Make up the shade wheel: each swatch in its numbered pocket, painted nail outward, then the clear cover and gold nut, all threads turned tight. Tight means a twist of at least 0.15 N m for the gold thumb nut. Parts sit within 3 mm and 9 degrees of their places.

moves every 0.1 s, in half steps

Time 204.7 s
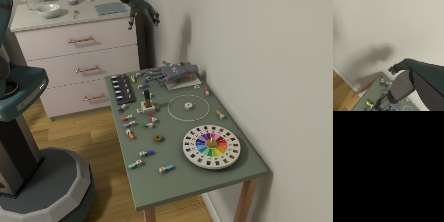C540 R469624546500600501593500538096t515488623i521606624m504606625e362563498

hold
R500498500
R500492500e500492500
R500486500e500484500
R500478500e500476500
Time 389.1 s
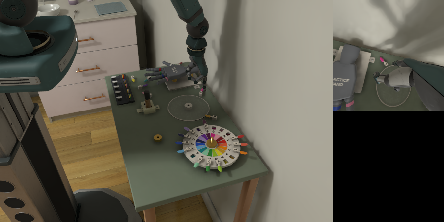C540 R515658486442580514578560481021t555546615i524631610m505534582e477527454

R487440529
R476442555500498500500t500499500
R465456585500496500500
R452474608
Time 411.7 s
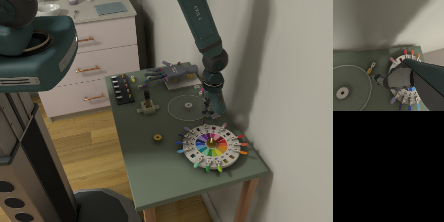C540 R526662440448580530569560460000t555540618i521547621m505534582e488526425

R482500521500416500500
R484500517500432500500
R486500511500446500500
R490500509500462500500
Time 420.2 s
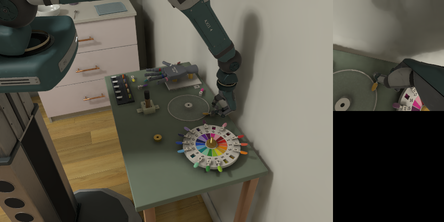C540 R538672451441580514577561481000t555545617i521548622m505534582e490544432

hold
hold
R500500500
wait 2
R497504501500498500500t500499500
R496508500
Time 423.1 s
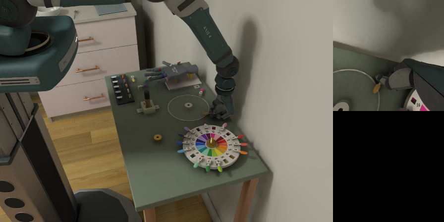C540 R537677452441580513578560482000t546547619i521548622m505534582e490549433

R500498500
R500490500
R500482500
R500468500
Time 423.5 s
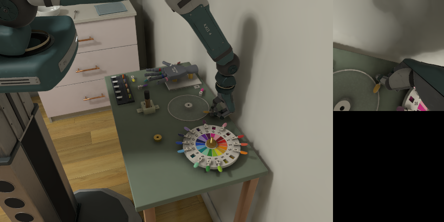C540 R537674452441580513578560482000t546547619i521548622m505534582e490547433

R497456497500496500500
R495440487500484500500
R487432475500468500500
R480444456500446500500
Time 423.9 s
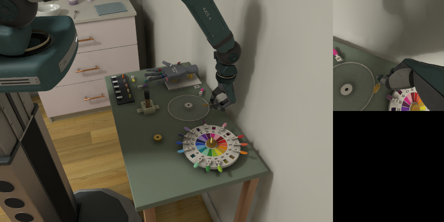C540 R535662448440580504580560496000t546547619i521548622m505534582e489536431

R477464444499426502500
R480480436499416502500
R486488437499410502500
R493494438500408500500
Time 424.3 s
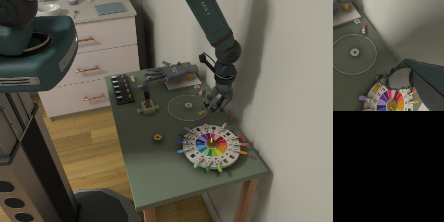C540 R532658433449580468568560543000t546547619i521548622m505534582e488528426

R496496439500408500500
R502496440499408502500
R509498440499410502500
R513500440500410500500
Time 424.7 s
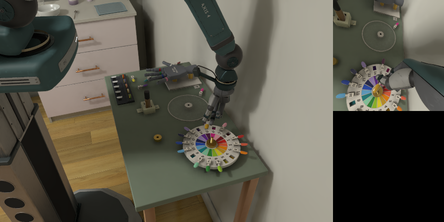C540 R534657420480580443527560575000t546547619i521548622m505534582e488527421

R517502442500410500500
R525504443500410500500
R533506445500410500500
R538508449500416500500
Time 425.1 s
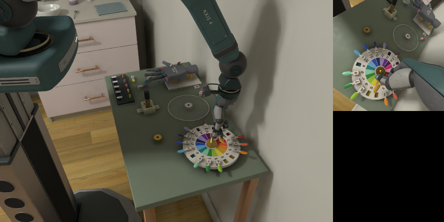C540 R541658408519580443475560576000t546547619i521548622m505534582e489528415

R540512454500424500500
R538522462500438500500
R534534473500452500500
R522536486500472500500
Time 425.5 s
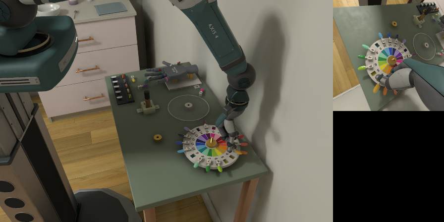C540 R550664401540580455447560560000t546547619i521548622m505534582e491534411

R509532495
R503520499500498500500
R500510500
hold
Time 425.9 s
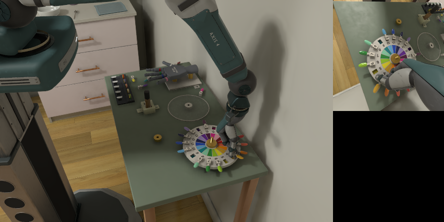C540 R550667400541580456445560558000t546547619i521548622m505534582e492539410

hold
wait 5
R501504498500504500500
R503508499500506500500
R501510498500506500500
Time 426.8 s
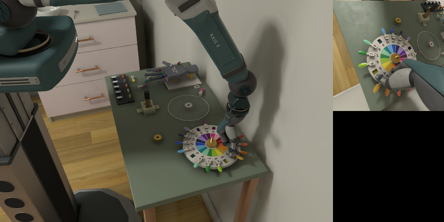C540 R550668400540580455446560559000t546547619i521548622m505534582e492540410

R498508499
R500506500
R504504502
R502502501
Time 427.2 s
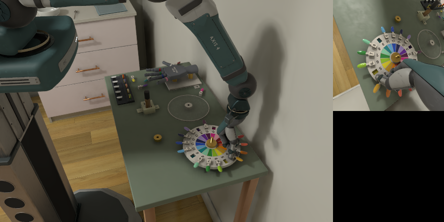C540 R550670400539580454447560560000t546547619i521548622m505534582e492542410

R498502499
R498502499
R500502500
R502502501
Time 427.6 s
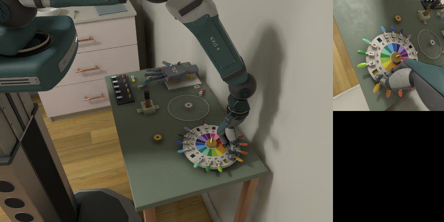C540 R551670400539580455447560560000t546547619i521548622m505534582e492542410

hold
hold
Rt502496501
hold
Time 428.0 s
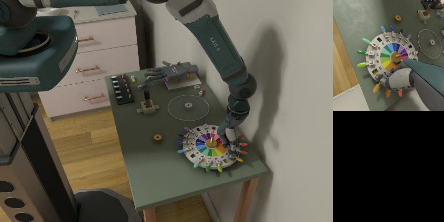C540 R551670400539580455447560560000t546546619i521548622m505534582e492542410

Rt502496501
Rt502496501
hold
Rt502498500
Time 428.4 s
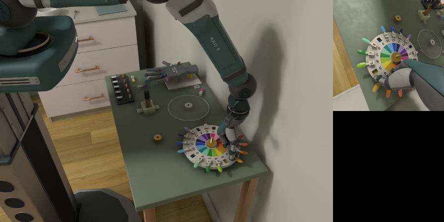C540 R551670400539580455447560560000t549542620i521548622m505534582e492542410

Rt502500500
Rt502500499
Rt502500499
Rt502500499i500499500
Rt502500499
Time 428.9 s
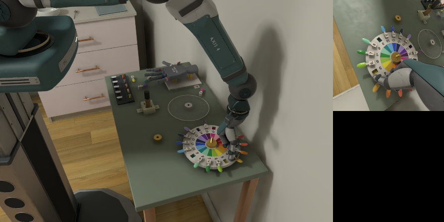C540 R551670400539580455447560560000t552541619i521547622m505534582e492542410

Rt502500500
Rt502500499
Rt501500500
R500498500t503499499
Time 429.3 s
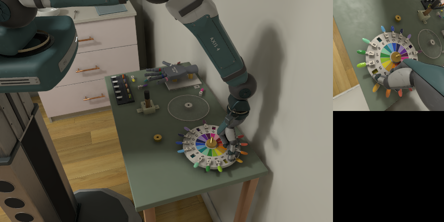C540 R551670400539580455447560560000t554541619i521547622m505534582e492542410

R500492500t502499500
R500482500t501499500
R497468503500504500500
R492460508500512500500
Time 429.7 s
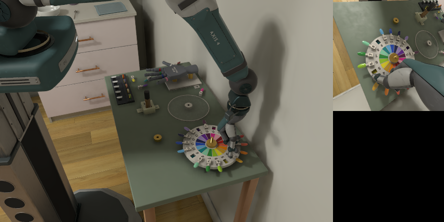C540 R550665401538580454449560562000t556540618i521547622m505534582e492539410

R483468519500528500500
R476478531500546500500
R471486540500564500500
R470490548500576500500
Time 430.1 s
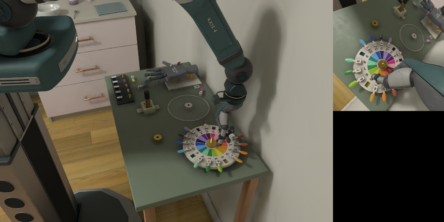C540 R544661407519580443475560576000t555540618i521547622m505534582e491533414

R468492552500582500500
R469494554500586500500
R472496553500588500500
R477498553500588500500
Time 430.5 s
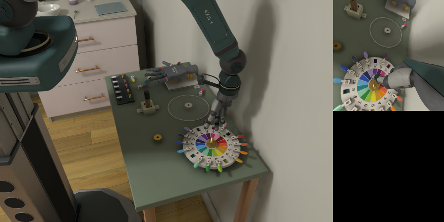C540 R537660419482580443525560576000t555540618i521547622m505534582e490530420

R477498553500590500500
R477500553500592500500
R477500551500592500500
R480500550500590500500
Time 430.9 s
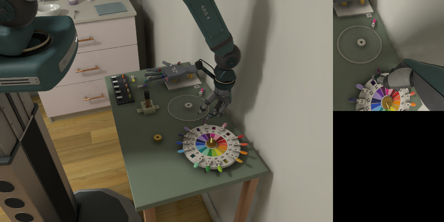C540 R531660431450580466566560544000t555540618i521547622m505534582e489529424

R482498551500590500500
R482498551500590500500
R481500553500590500500
R482500551500588500500
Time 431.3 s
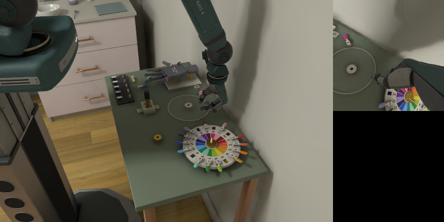C540 R527659442440580499580560501000t555540618i521547622m505534582e487527428

R483500554500588500500
R485500554500588500500
R484502556500586500500
R486502557500584500500
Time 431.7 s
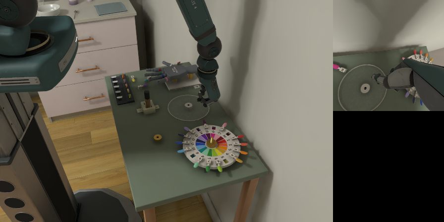C540 R524660457454580539561560449000t555540618i521547622m505534582e485525434

R486502557500584500500
R488502558500582500500
R489504561500580500500
R491504564500580500500
